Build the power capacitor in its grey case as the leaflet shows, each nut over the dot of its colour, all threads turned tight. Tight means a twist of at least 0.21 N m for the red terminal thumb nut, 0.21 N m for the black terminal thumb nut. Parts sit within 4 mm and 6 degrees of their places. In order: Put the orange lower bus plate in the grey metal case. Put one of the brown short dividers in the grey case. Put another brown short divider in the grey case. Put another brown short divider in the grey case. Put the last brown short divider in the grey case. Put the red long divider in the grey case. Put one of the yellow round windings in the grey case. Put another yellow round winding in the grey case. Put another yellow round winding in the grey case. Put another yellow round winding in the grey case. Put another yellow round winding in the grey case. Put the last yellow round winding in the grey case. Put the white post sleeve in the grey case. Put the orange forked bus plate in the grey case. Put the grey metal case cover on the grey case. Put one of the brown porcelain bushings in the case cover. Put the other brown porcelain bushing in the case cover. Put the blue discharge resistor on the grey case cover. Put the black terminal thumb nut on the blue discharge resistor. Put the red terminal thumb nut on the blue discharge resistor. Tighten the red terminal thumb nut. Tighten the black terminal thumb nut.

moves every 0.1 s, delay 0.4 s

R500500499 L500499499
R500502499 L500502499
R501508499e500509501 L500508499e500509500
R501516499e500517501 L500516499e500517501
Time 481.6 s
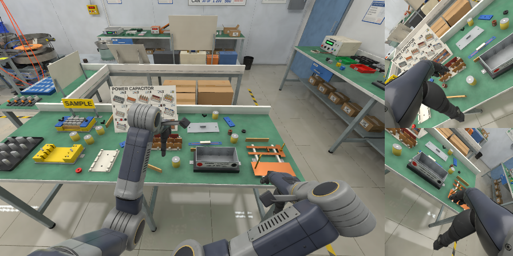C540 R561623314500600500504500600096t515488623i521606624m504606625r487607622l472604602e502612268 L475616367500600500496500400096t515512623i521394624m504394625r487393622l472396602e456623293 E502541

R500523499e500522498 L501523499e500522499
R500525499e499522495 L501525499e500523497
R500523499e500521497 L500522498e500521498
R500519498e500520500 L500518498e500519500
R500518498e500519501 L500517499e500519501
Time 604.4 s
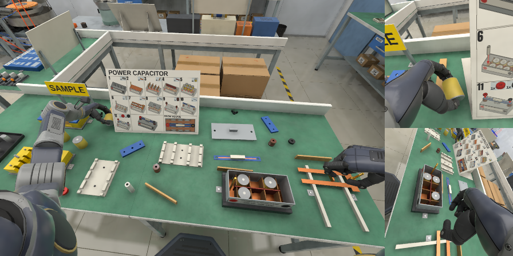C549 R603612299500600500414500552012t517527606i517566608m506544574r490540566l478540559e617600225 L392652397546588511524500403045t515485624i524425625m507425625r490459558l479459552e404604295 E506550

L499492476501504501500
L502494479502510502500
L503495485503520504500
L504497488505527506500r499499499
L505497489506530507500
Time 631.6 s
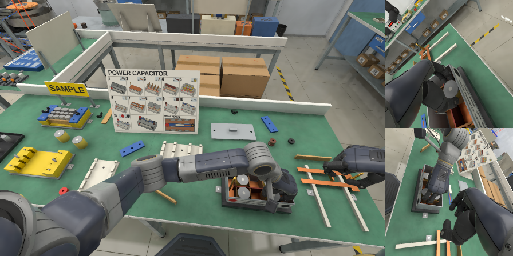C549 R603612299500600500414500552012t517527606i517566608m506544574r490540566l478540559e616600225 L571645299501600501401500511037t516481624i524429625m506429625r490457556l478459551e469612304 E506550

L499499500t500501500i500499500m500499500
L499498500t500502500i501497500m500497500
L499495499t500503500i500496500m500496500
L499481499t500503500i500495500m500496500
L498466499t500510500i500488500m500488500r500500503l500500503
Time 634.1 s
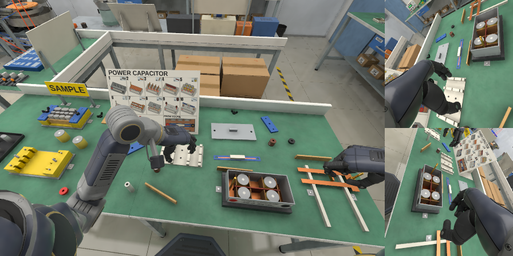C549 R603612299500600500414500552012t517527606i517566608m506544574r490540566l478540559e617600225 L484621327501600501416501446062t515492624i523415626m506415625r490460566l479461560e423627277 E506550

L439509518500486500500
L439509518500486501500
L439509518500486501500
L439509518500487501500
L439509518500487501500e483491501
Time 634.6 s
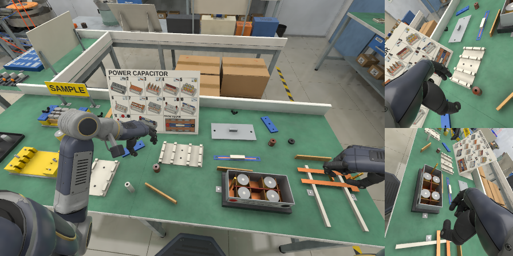C549 R603612299500600500414500552012t517527606i517566608m506544574r490540566l478540559e617600225 L451627338501600501433501426062t515492624i523415626m506415625r490460566l479461560e420629266 E506550

L439509518500486500500e482490502
L439508518500486500500e483489505
L440508518500486501500e484488507
L440509519501486501500e484486509
L440509519501486500500e483485510
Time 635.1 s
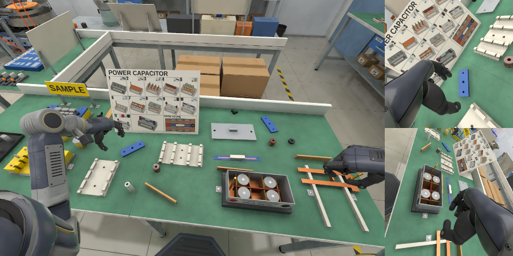C549 R603612299500600500414500552012t517527606i517566608m506544574r490540566l478540559e617600225 L417632348500600500454500411062t515492624i523415626m506415625r490460566l479461560e412625266 E506550

L442511518500486501500
L447514516500487501500
L465519511501492501500
L484522505501497501500
L497515501
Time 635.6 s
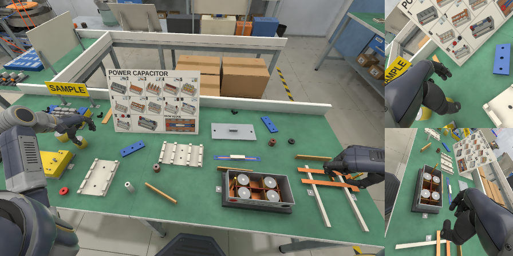C549 R603612299500600500414500552012t517527606i517566608m506544574r490540566l478540559e617600225 L384637359501600500479500402062t515492624i523415626m506415625r490460566l479461560e403616271 E506550

hold
hold
hold
hold
hold
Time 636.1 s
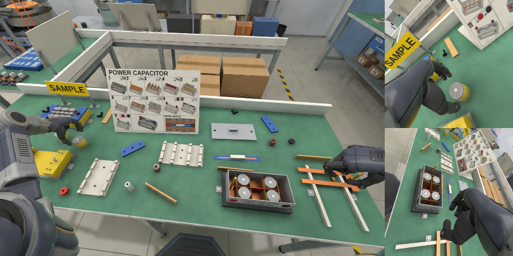C549 R603611299500600500414500552012t517527606i517566608m506544574r490540566l478540559e617600225 L371646363500600500489500401062t515492624i523415626m506415625r490460566l479461560e402615273 E506550

hold
L501500500
hold
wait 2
L500504498t500495500i500504500m500505500
L500509497
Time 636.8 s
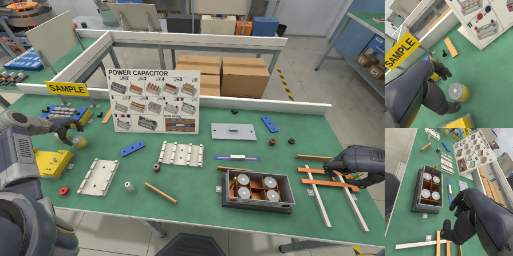C549 R603611299500600500414500552012t517527606i517566608m506544574r490540566l478540559e617600225 L371646363500600500489500401062t515492624i523415626m506415625r490460566l479461560e402615274 E506550

L500512497i500504500m500505500
L500510498t500496500i500504500m500505500
L500506499t500496500i500505500m500505500
Lt500496500i500505500m500505500
Lt500496500i500506500m500505500
Lt500496500i500506500m500505500
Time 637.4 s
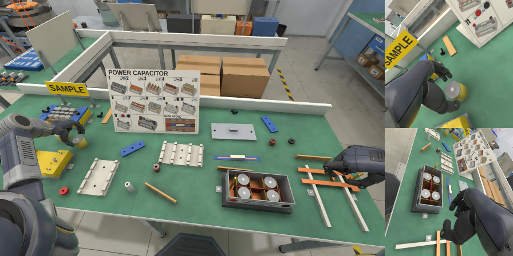C549 R603611299500600500414500552012t517527606i517566608m506544574r490540566l478540559e617600225 L371649363500600500489500401054t515488625i523419626m506419625r490460566l479461560e403616273 E506550

Lt500496500i500506500m500505500
L500499499t500501500i500501500m500505500
Lt500496499i500503499m500501499
Lt500488498i500505499m500503499r500499498l501499498
Lt501483497i499508498m500505498r500500497
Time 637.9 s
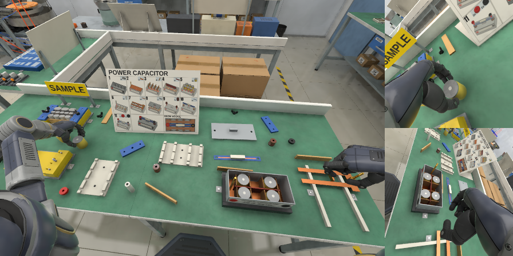C549 R603611299500600500414500552012t517527606i517566608m506544574r490540566l478540559e617600225 L371651363500600500489500401041t515482625i523426626m506427625r490460566l479461560e404617273 E506550

Lt501487498i499506499m500505499l501500497
Lt501487498i499508498m500506498r500500497l501500497
Lr500500497
Lr500500497l500500498
Li499507499r500500497l500500498
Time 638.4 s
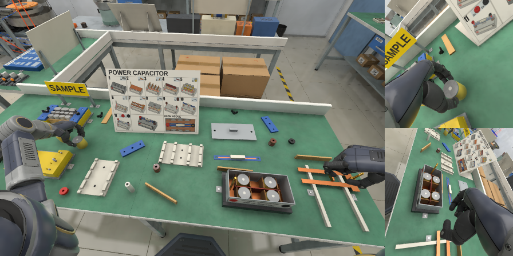C549 R603611299500600500414500552012t517527606i517566608m506544574r490540566l478540559e617600225 L371651363500600500489500401038t515481624i524428626m506428625r490460564l479460558e404617273 E506550

hold
Lr500499497l500499498
hold
hold
Lt502487498r500499498l500499498
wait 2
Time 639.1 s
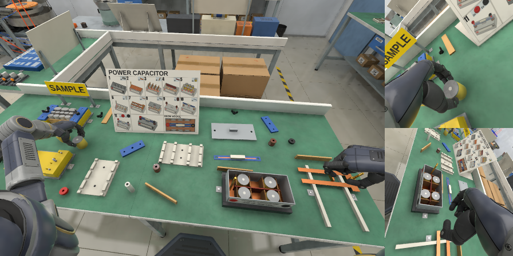C549 R603611299500600500414500552012t517527606i517566608m506544574r490540566l478540559e617600225 L371651363500600500489500401038t515481624i524428626m506429625r490459558l479460553e404617273 E506550

Lt501487498r499498499
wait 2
L503485499
L510472499500501500500
L530473498500506500500t501486498i499508499e500500498
L551482498500512500500t501485497i499509498
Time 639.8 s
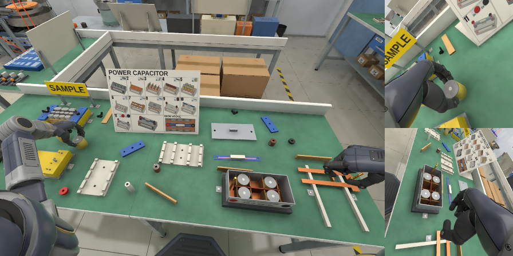C549 R603611299500600500414500552012t517527606i517566608m506544574r490540566l478540559e617600225 L371651363500600500489500401038t516481624i524428626m506429625r490457556l478459551e404617273 E506550

L561489497500515500500t501483497m500507498
L564492497499515499500t501482496i499510497m500508498
L564493497499514499500i499510498
L564493498500514499500e510507502
L563493497500515499500
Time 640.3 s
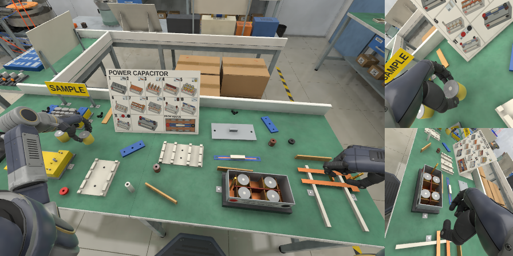C549 R603612299500600500414500552012t517527606i517566608m506544574r490540566l478540559e617600225 L391640362499600500474500403037t516481624i523429626m506429625r490457556l478459551e406619272 E506550

L563493496500515499500
L564493495499514500500
L563493494499514500500
L562493492500515499500e508499511
L562493490500515499500e507498512
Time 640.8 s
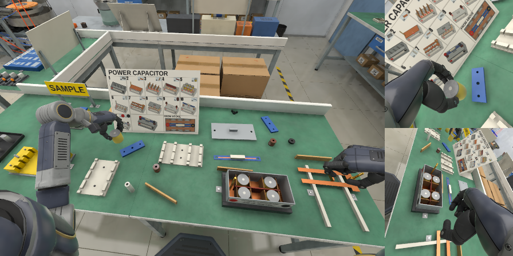C549 R603611299500600500414500552012t517527606i517566608m506544574r490540566l478540559e617600225 L422637361500600500451500413037t516481624i524428626m506429625r490457556l478459551e412623273 E506550

L562493488500514499500e508498515
L561493486500514499500
L560493483500515499500
L560493481500515500500
L560493480500514500500
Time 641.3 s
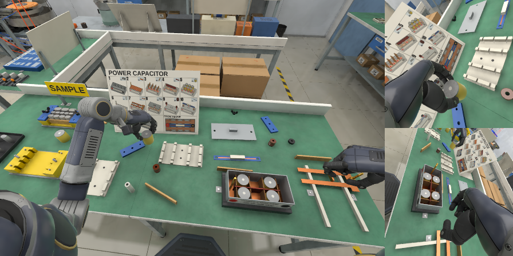C549 R603612299500600500414500551012t517527606i517566608m506544574r490540566l478540559e617600225 L457634357500600499429499429037t516481624i524428626m506429625r490457556l478459551e417623279 E506550

L559492478500514499500e514492523
L558493476500515499500e516491524
L557493474500515499500e520491524
L556493472500514499500e524490523
L555493471500514499500e527489523
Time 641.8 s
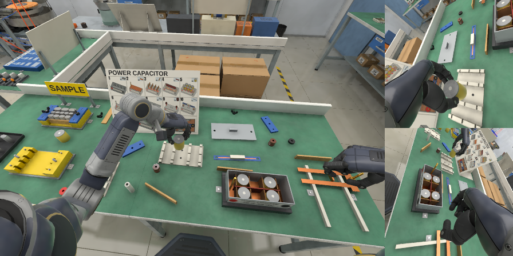C549 R603612299500600500414500552012t517527606i517566608m506544574r490540566l478540559e616600225 L494630346499600499411499454037t516481624i524428626m506429625r490457556l478459551e425620292 E506550

L555493470500514499500
L555493470500514499500
L555493470500514499500
L555493470500514499500
L554494470500514499500
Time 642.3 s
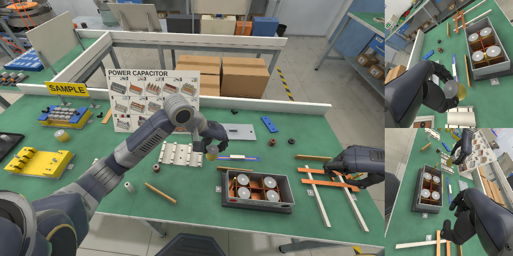C549 R603612299500600500414500552012t517527606i517566608m506544574r490540566l478540559e616600225 L526626331499600499402499481037t516481624i524428626m506429625r490457556l478459551e439614305 E506550

L549499473500514499500e539483508
L532509482500509499500
L514518492500503499500
L503514498
hold
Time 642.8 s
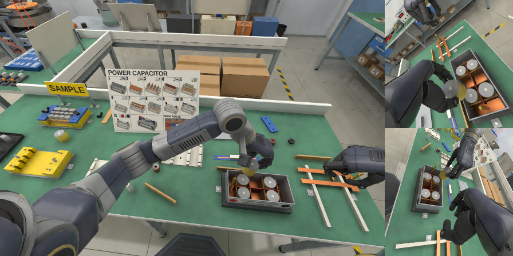C549 R603612299500600500414500552012t517527606i517566608m506544574r490540566l478540559e616600225 L556624315499600498400499508037t516481624i524428626m506429625r490457556l478459551e461605313 E506550

hold
hold
hold
hold
L497499499
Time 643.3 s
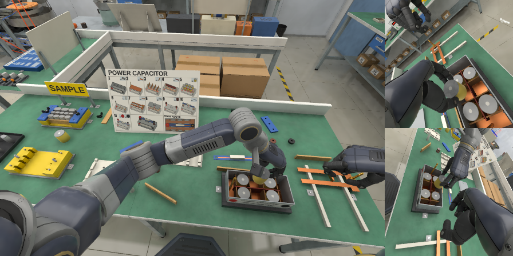C549 R603612299500600500414500551012t517527606i517566608m506544574r490540566l478540559e616600225 L560629313499600498401499511037t516481624i524428626m506429625r490457556l478459551e464607311 E506550

hold
hold
hold
L499501499
L500503499500501499500
